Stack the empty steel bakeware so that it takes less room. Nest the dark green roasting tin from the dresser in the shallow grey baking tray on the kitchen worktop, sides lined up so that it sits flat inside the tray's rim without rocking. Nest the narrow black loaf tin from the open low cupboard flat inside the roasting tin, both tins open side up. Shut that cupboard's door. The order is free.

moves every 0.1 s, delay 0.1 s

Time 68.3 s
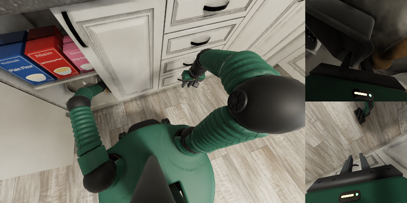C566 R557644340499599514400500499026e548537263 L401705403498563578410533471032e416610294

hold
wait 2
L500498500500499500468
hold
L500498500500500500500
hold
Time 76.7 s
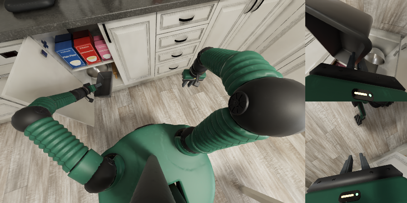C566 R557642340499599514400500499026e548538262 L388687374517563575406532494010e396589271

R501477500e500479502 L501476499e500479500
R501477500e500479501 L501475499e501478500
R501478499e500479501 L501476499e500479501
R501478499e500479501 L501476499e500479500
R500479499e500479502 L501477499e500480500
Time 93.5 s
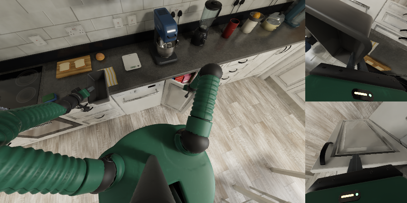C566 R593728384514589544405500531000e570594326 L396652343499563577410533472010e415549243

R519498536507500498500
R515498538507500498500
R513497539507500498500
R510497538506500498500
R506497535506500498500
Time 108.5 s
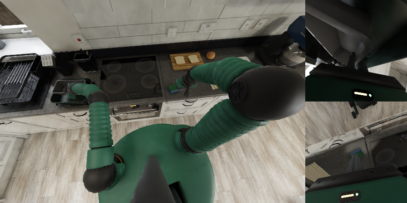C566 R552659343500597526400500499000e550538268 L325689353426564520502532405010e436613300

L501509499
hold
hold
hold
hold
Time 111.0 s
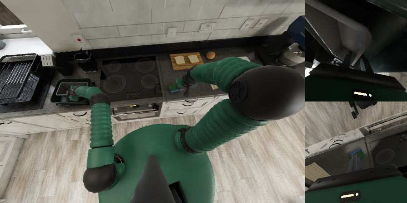C566 R552659343500597526400500499000e550538268 L325692352425563521501533406030e436618300

R501498498500500500510 L501457483
R501498498500500500507 L499458481
R500498499500500500510 L498459478
L495460472499499499500
R500499499500500500521 L494460467
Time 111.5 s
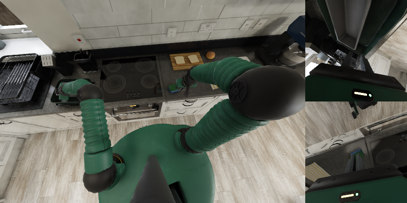C566 R552659343500597526400500499014e550538268 L325671342425563521501533406030e438593298

L493460463
R500498498501500500513 L493460462
L492461462
L492463465
R501499499 L494476477
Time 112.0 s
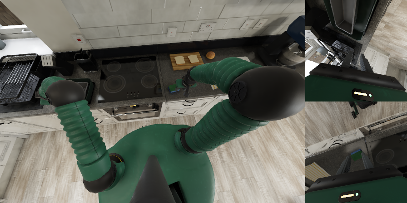C566 R551659343500596526400500499040e550538268 L321653326425563521501533406030e435570286

L498491491
hold
hold
hold
hold
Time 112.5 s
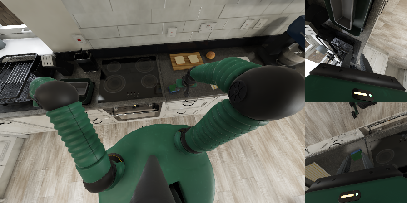C566 R552659343500596526400500499040e550538268 L320647320426564520502532405030e434565281

hold
L500498498
hold
hold
hold
hold
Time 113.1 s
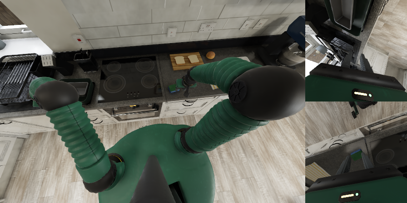C566 R552659343500596526400500499040e550538268 L320647320425563520502532405030e434565281

hold
hold
hold
hold
hold
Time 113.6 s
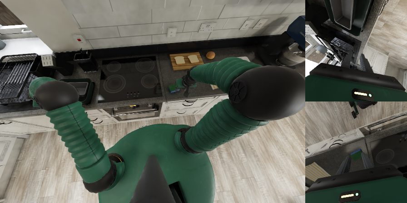C566 R552659343500596526400500499040e550538269 L320647320425563520502533405030e434565281

hold
hold
hold
hold
hold
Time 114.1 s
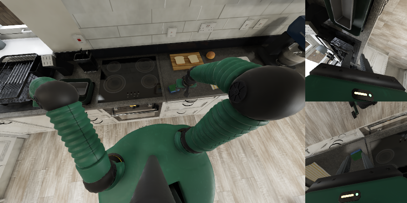C566 R552659343500596526400500499040e550538268 L320647320425563520502533405030e434565281

done
